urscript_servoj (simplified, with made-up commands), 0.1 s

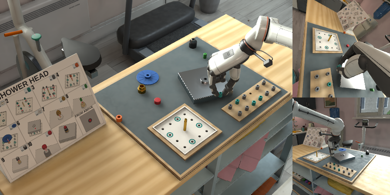R joints 19 0 110 18 74 -107, 538 -28 948, -2 -2 -100, 62 78 -2, 0, tips 21 51 176, 23 81 178, 9 64 89, -14 60 80, -31 59 72. Torso joints 373. Base. Camera -119 938 2008, 54 -48 -69, -67 -75 0
servoj([0.3281, 0.0058, 1.9171, 0.3111, 1.2874, -1.8678])
rq_move(254)
set_thumb([0.021, 0.051, 0.176])
set_index([0.023, 0.081, 0.178])
set_middle([0.009, 0.064, 0.089])
set_ring([-0.014, 0.060, 0.080])
set_little([-0.031, 0.059, 0.072])
set_torso([0.373])
set_base([0.000, 0.000, 0.0000])

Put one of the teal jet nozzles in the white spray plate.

servoj([0.2167, 0.0220, 1.9034, 0.3405, 1.2343, -1.8032])
rq_move(255)
set_thumb([0.023, 0.062, 0.173])
set_index([0.024, 0.071, 0.175])
set_little([-0.030, 0.059, 0.073])
set_base([0.000, 0.000, 0.0001])
